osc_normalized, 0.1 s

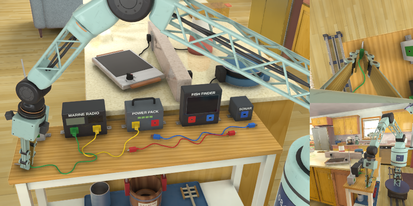R 965 -407 29, 24 -9 -97, -35 -94 0, 14. Base. Camera 694 669 916, -17 -83 -53, -98 19 1

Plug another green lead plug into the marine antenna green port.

[0.002, -0.001, 0.017, 0.000, 0.000, 0.000, 1.00, 0.000, 0.000, 0.000]
